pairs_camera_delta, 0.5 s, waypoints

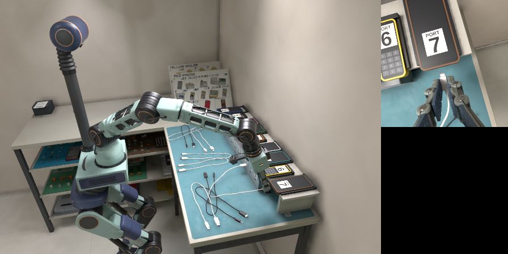R 296 232 1070, 36 78 51, 20 47 -86, 12. Base. Camera 871, -4 -87 -49

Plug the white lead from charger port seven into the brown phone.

position x=+7 y=-1 z=+0 rotation rx=-0.1 ry=+0.2 rz=-0.2 grip=-12
